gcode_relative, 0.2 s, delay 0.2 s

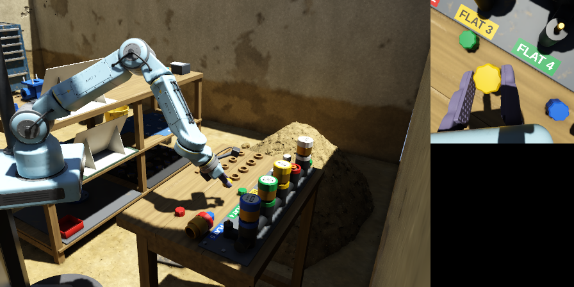R 657 -251 85, 63 -5 -77, -8 -100 0, 30. Base. Camera 341 -1201 674, 25 88 -41, 97 -26 3

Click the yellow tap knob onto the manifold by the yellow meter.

G91 G1 X34.7 Y1.4 Z0.5 A-0.3 B-0.7 C-5.4 S22.5
